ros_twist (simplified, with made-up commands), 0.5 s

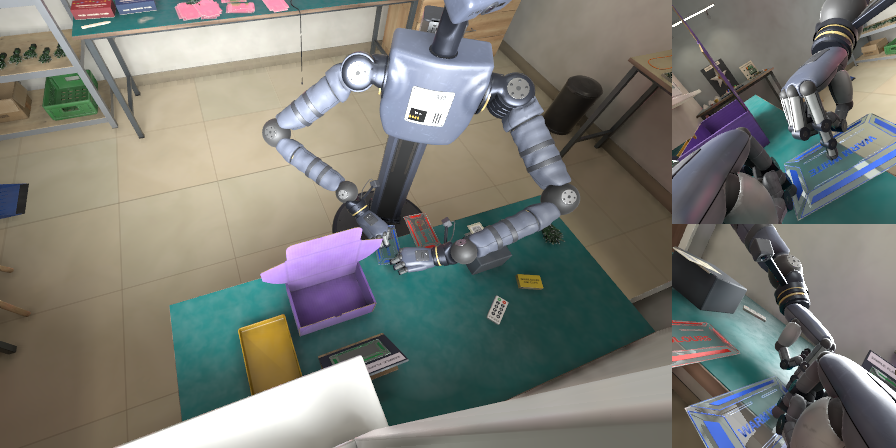R 414 -39 790, 23 41 -88, 59 66 46, 0, tips 21 44 80, 17 48 125, 6 44 74, -10 41 66, -22 39 60. L 473 2 792, -7 -38 -92, -27 90 -35, 0, tips 21 -43 80, 18 -45 124, 6 -44 74, -10 -40 66, -22 -39 60. Base. Camera 1010 -158 1784, -54 -5 -84, -18 98 6

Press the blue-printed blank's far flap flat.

right_twist: {linear: {x: 0.000, y: 0.000, z: 0.005}, angular: {x: 0.00, y: 0.00, z: 0.00}}
right_gripper: {position: 0.000}
right_thumb: {thumb_x: 0.000, thumb_y: 0.000, thumb_z: 0.000}
right_index: {index_x: 0.000, index_y: 0.000, index_z: 0.000}
right_middle: {middle_x: 0.000, middle_y: 0.000, middle_z: 0.000}
right_ring: {ring_x: 0.000, ring_y: 0.000, ring_z: 0.000}
right_little: {little_x: 0.000, little_y: 0.000, little_z: 0.000}
left_twist: {linear: {x: -0.002, y: 0.001, z: 0.018}, angular: {x: 0.00, y: 0.00, z: 0.00}}
left_gripper: {position: 0.000}
left_thumb: {thumb_x: 0.000, thumb_y: 0.000, thumb_z: 0.000}
left_index: {index_x: 0.000, index_y: -0.006, index_z: 0.002}
left_middle: {middle_x: 0.000, middle_y: 0.000, middle_z: 0.000}
left_ring: {ring_x: 0.000, ring_y: 0.000, ring_z: 0.000}
left_little: {little_x: 0.000, little_y: 0.000, little_z: 0.000}
cmd_vel: {linear: {x: 0.000, y: 0.000}, angular: {z: 0.000}}
